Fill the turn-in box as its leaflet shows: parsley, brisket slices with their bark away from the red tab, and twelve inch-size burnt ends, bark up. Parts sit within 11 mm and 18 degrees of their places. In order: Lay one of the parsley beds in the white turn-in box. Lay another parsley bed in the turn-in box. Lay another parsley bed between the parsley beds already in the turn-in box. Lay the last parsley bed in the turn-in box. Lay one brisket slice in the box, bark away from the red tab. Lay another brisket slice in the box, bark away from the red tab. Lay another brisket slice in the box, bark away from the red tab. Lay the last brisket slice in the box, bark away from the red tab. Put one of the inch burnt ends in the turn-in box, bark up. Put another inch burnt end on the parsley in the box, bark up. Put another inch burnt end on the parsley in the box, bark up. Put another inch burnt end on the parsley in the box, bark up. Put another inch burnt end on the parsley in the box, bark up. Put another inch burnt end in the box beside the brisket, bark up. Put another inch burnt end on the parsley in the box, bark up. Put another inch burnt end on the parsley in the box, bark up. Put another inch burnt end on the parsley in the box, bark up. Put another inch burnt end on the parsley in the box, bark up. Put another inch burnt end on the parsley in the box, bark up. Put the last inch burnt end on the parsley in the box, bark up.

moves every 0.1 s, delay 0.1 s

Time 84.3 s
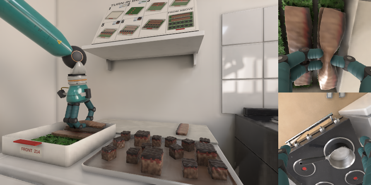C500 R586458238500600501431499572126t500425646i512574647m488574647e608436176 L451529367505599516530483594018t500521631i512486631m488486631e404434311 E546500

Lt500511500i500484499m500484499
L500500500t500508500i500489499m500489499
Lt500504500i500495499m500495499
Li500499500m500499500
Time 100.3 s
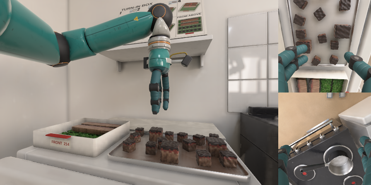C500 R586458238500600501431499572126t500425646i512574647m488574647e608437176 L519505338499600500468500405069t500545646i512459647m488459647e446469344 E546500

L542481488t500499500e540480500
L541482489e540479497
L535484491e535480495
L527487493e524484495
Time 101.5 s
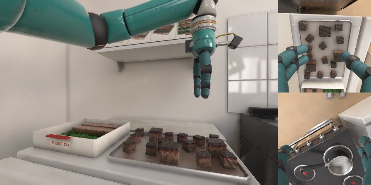C499 R586459238500600501431499572126t500425646i512574647m488574647e608437175 L540501335500600500465500406053t500536646i512466647m488466647e469459342 E546500

L526537527500505499500t500498500i500501500m500501500
L527539527500505500500t500494498i500504499m500504499
L524535524501505500500t500494500i500505500m500505500
L517526517t500495500i500505500m500505500
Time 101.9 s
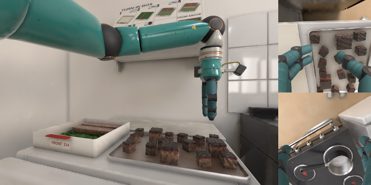C500 R586459238500600501431499572126t500425646i512574647m488574647e608436175 L552517347499600499458499409040t500528645i512471646m488471646e478468341 E546500

L509518510501502499500i500504500m500504500
L504508504t500496499i500503499m500503499
Lt500499500i500501500m500501500
Lt500496499i500502500m500503500
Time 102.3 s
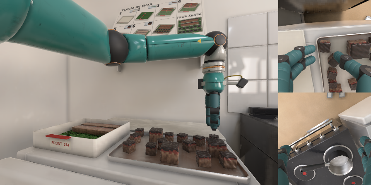C500 R586459238500600501431499572126t500425646i512574647m488574647e608436175 L554521349500600500457500410032t500525645i512475646m488475646e481470340 E546500

L500500500t500501501i500500501m500500501
L500501500500499500500
L501502500500493500500
L503505500500486500500t500501500
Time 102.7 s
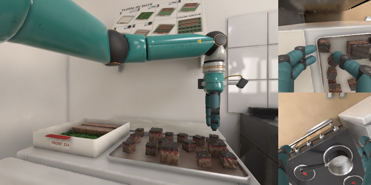C500 R586459238500600501431499572126t500425646i512574647m488574647e608437175 L554522349500600500464500407033t500525646i512475647m488475647e481470340 E546500

L503508500500483500500
L502511500500484500500
L501516500500490500500
L500520500500496500500
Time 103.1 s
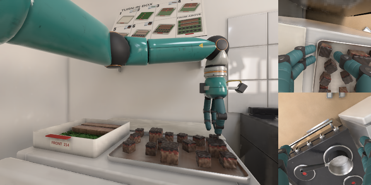C500 R586459238500600501431499572126t500425646i512574647m488574647e608437175 L555528349500600500482500402033t500526646i512475647m488475647e482473340 E546500

L500514500
hold
hold
Lt500495500i500505500m500505500
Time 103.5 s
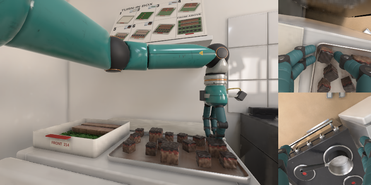C500 R586459238500600501431499572126t500425646i512574647m488574647e608437175 L555530349500600500482500402033t500526646i512475647m488475647e481474340 E546500

Li500506500m500506500
Lt500495500
Lt500498499i500502499m500502499
Lt500496499i500503499m500504499
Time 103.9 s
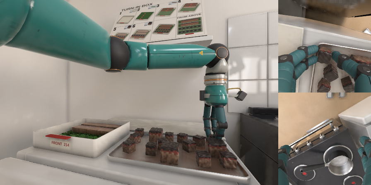C500 R586459238500600501431499572126t500425646i512574647m488574647e608437175 L555530349500600500482500402023t500521645i512481646m488481647e481474340 E546500

Lt500496499
hold
hold
Li500502500
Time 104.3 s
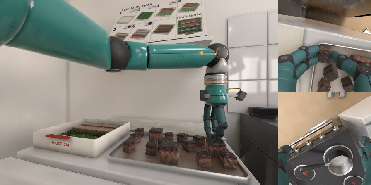C500 R586459238500600501431499572126t500425646i512574647m488574647e608437175 L555530349500600500482500402019t500518645i512482646m488482646e481474340 E546500

L500499500
L498490500
L495482501t500498499m500502499
L485483502
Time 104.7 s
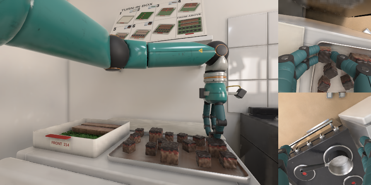C500 R586459238500600501431499572126t500425646i512574647m488574647e608437175 L554526349500600500482500402019t500518645i512483646m488482646e480472340 E546500

L473488503500501500500
L457489505500502500500t500498500m500502500
L443489507499502500500
L434490508499502500500e436486504
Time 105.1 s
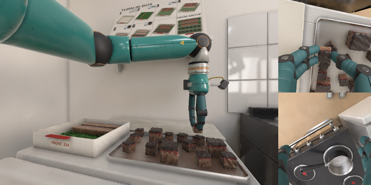C500 R586459238500600501431499572126t500425646i512574647m488574647e608437175 L536521351501600500480500402018t500518645i512483646m488483646e462469344 E546500

L431492508499503501500e435484498
L431495508500503501500t500497499i500502499e436484492
L431497508500503500500
L431496508499503500500
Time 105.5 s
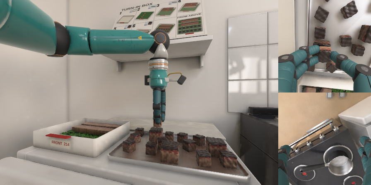C500 R586458238500600501431499572126t500425646i512574647m488574647e608436176 L506518355501600501476501403018t500517645i512483646m488483646e433461341 E546500

L431494508499502501500
L431496507499502501500
L431497508500503501500
L431498508500503500500
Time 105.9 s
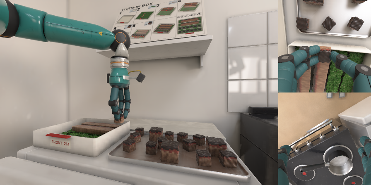C500 R586458238500600501431499572126t500425646i512574647m488574647e608436176 L476516358500600500472500404017t500517645i512484646m488483646e409451326 E546500

L431500508500503500500
L432500508500502501500
L435500508500502501500e477486466
L447500506500502501500
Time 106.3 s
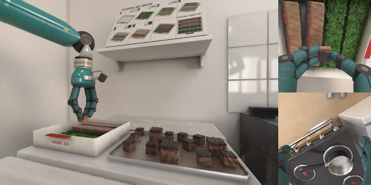C500 R586458238500600501431499572126t500425646i512574647m488574647e608437176 L443517362500600500468500405017t500517645i512484646m488483646e396442309 E546500

L462500505500502500500
L480500503
L494499501
L500500500500500501500
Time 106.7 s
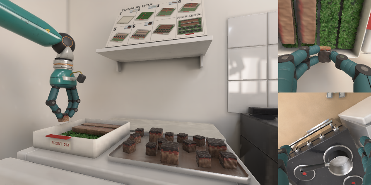C500 R586459238500600501431499572126t500425646i512574647m488574647e608437175 L435517363501600500467500406017t500517645i512484646m488483646e393441304 E546500

hold
L500502499
L500510499
L501518499
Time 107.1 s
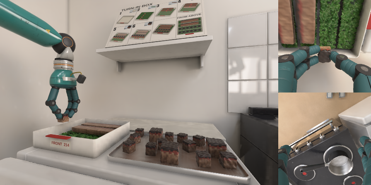C499 R586459238500600501431499572126t500425646i512574647m488574647e608437175 L435519363500600500467500406017t500517645i512484646m488483646e393441305 E546500

L502522499
L501520500i500501500
L501512500t500501500i500500501m500500499
Lt500504501i500496501m500497500
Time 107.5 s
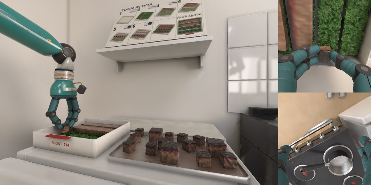C500 R586459238500600501431499572126t500425646i512574647m488574647e608437175 L436527363500600500467500406017t500517645i512483646m488483646e395442307 E546500

L500500499t500506500i500495500m500495500
Lt500505500i500495500m500495500
Lm500497500
hold
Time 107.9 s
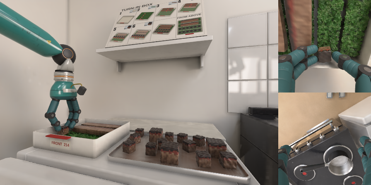C500 R586459238500600501431499572126t500425646i512574647m488574647e608437175 L436527362500600500467500406029t500523645i512478647m488478646e395442307 E546500

hold
L501490500500499500500t500502500i500498500m500498500
L504482499500497500500
L512485497500493500500i500498500
L522492494499487500500
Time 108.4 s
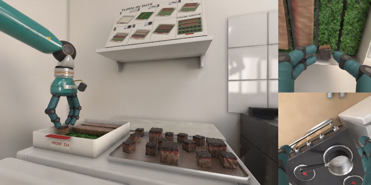C500 R586459238500600501431499572126t500425646i512574647m488574647e608437175 L437522362500600500470500404032t500525645i512476647m488476646e394441306 E546500

L536497490499478500500
L549499487500470500500
L557500484500465500500
L560501483500462500500
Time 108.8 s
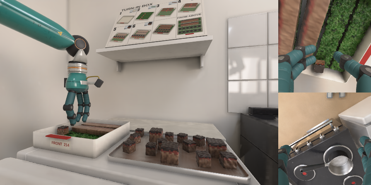C500 R586459238500600501431499572126t500425646i512574647m488574647e608437175 L458520356499600500513500401033t500525645i512476647m488476646e400444315 E546500

L562501483500461499500
L562501483500461499500
L562501483500461500500
L561502483500461500500e546527535
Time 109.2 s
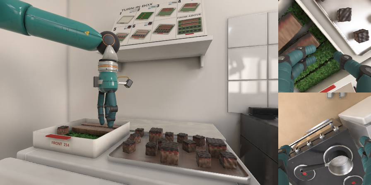C500 R586459238500600501431499572126t500425646i512574647m488574647e608437175 L482521350500600500560500420033t500525645i512476647m488476646e414455331 E546500

L561502483500461500500
L558501484500463500500
L546501486500470499500
L533500491500479499500
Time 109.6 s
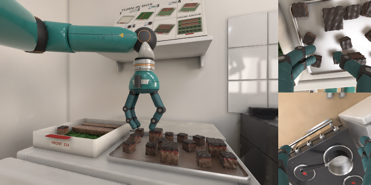C500 R586459238500600501431499572126t500425646i512574647m488574647e608436175 L509521342500600500595500468033t500526645i512476647m488476646e435464342 E546500

L517500495500489500500
L505500498500496500500
hold
hold
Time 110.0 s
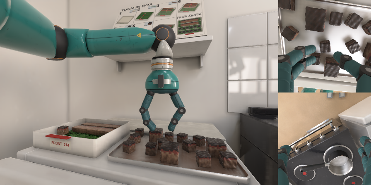C500 R586459238500600501431499572126t500425646i512574647m488574647e608436175 L514521341500600500598500478033t500526645i512476647m488476646e440465343 E546500

L500510499500499500500
L501518499500498500500
L501521498500498500500
L501519498500498499500
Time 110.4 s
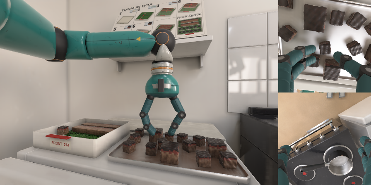C500 R586459238500600501431499572126t500425646i512574647m488574647e608437175 L514526340500600500598500480033t500526645i512476647m488476646e440468343 E546500

L500511499
hold
L500500500
Lt500496500i500504500m500504500
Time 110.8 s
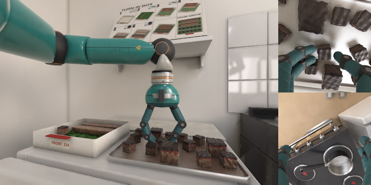C500 R586459238500600501431499572126t500425646i512574647m488574647e608437175 L514530340500600500598500481033t500526645i512476647m488476646e440469343 E546500

Li500505500
Lt500496500i500505500m500505500
Lt500496500i500505500m500505500
Lt500498500i500502500m500501500
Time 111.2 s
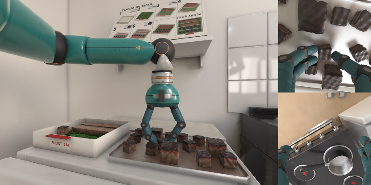C500 R586459238500600501431499572126t500425646i512574647m488574647e608437175 L514530340500600500598500481022t500521645i512481647m488481646e440469343 E546500

Lt500497499i500503499m500502499
Lt500497499i500503499m500502499
hold
hold
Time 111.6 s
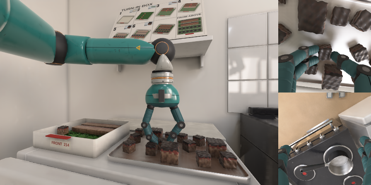C500 R586459238500600501431499572126t500425646i512574647m488574647e608437175 L514530340500600500598500481020t500519645i512482646m488482646e440469343 E546500

L500489500m500501500
L499478501
L495477502500503500500
L488484503500508501500
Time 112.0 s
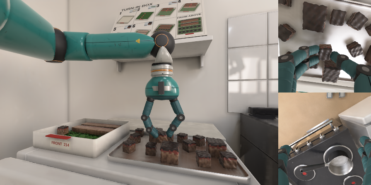C499 R586459238500600501431499572126t500425646i512574647m488574647e608437175 L513523340500600500598500479019t500519645i512483646m488483646e439466343 E546500

L480491506500514501500
L471497508500520500500
L460498511500528500500
L452495514500533500500
